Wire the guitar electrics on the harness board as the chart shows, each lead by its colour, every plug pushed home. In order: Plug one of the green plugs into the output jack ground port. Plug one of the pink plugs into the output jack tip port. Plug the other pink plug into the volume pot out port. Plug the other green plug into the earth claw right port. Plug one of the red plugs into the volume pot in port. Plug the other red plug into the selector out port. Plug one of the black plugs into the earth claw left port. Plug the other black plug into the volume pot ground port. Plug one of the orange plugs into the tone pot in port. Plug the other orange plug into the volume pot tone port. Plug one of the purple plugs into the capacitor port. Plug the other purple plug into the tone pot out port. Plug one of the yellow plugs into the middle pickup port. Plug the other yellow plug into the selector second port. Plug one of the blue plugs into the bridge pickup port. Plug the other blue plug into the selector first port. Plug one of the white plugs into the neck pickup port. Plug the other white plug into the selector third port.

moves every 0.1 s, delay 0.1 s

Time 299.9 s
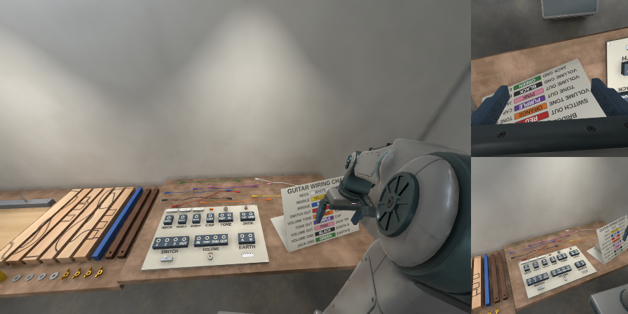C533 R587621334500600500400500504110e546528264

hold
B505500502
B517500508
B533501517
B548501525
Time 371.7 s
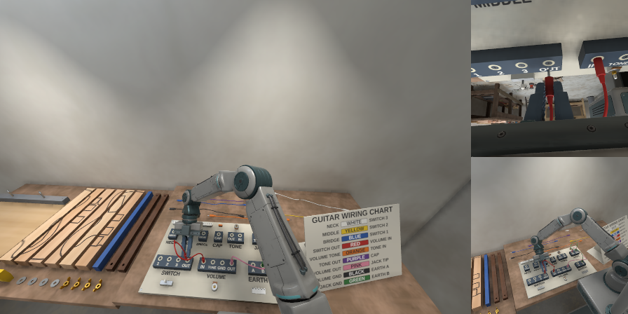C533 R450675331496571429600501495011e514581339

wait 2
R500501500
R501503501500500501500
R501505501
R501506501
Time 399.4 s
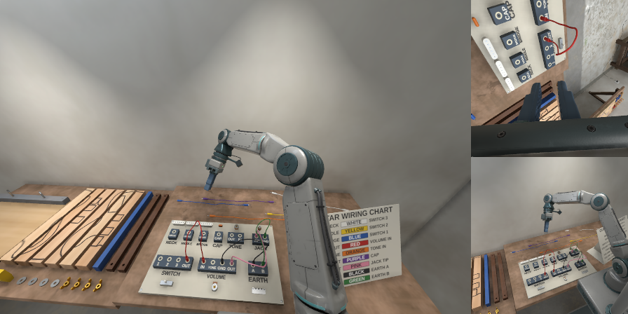C533 R471619372462578450487442420021e541560329

R499486514495518494500
R500489516494518494500
R500492518494518494500
R500496518494519494500
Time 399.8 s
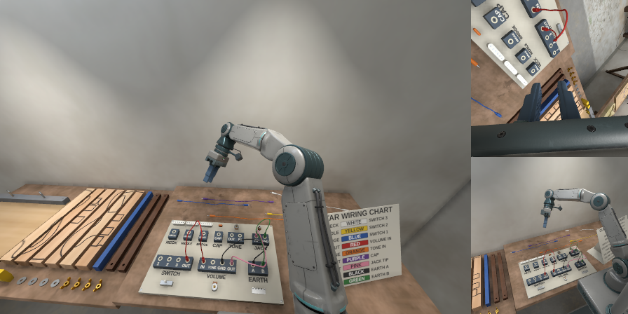C533 R471613377456578455462438431021e540559328

R499498518494519494500
R500501518493519495500
R500504518493518495500
R500507517493518496500
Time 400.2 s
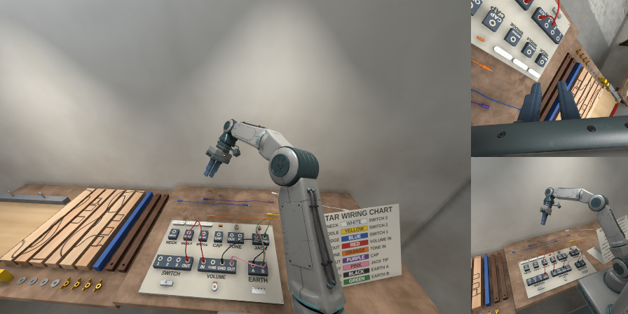C533 R470612385452578460441437450021e538561330

R500509515493519496500
R501513513492519496500
R502517511492519496500
R502520508492518496500
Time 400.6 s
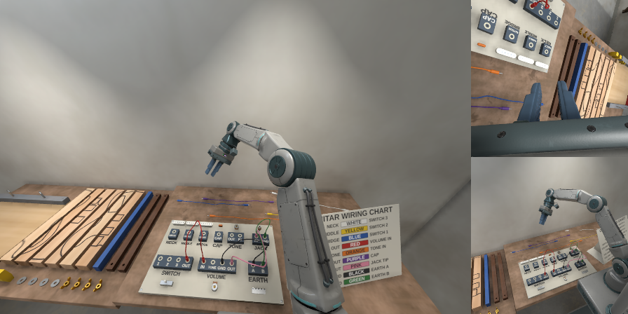C533 R470615391446577465427437474021e538563332

R503520506492518496500
R504521503492518497500
R504522501492519497500
R505523499491519498500
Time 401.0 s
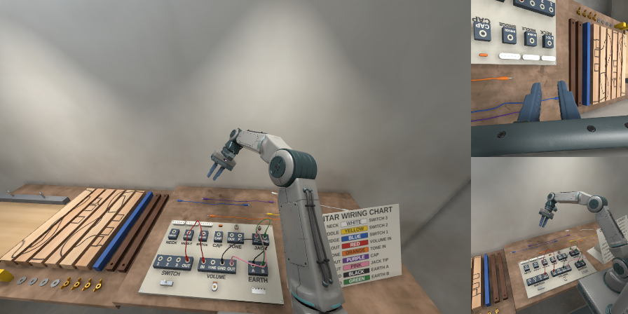C533 R471623394442576470420440500021e539563331

R505523498491518498500
R505523499491518498500
R504523498491518498500
R504523497490518498500
